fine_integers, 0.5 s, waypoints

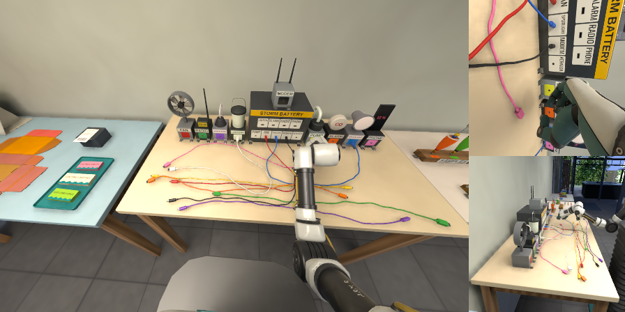R 605 -339 69, 28 -67 -69, 92 38 0, 8, tips 18 30 107, 18 64 108, 6 44 74, -10 40 66, -21 39 60. Base. Camera 95 4 582, 67 6 -74, 8 -100 -1
60485,-33914,6869,13378,20039,-5714,844,1779,3029,10678,1791,6371,10777,627,4374,7420,-967,3983,6631,-2145,3922,5996,0,0,0

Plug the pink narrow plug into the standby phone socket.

60445,-35639,321,13704,19712,-5952,859,1787,3010,10680,1787,6377,10772,624,4375,7430,-967,3982,6638,-2125,3925,6004,-4,0,1
